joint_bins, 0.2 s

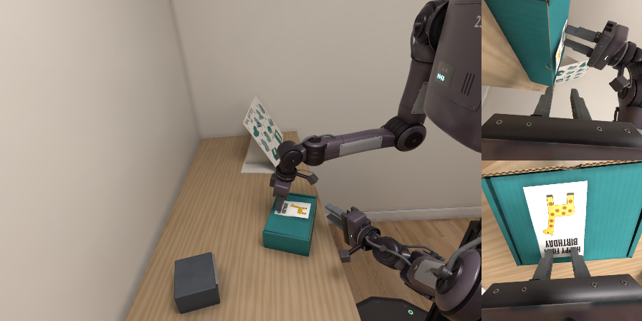R joints 1 4 -16 92 0 -82 27, 479 -150 904, 18 -3 -98, 18 98 0, 30. L joints 30 23 -121 80 57 3 -38, 317 -94 922, 56 -82 -13, 17 -3 98, 30. Torso joints 920. Base. Camera 435 541 1494, 20 -84 -50, -98 -17 -11

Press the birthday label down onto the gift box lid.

127 128 128 131 128 126 128 70 128 128 128 128 128 128 128 70 128 128 128 128
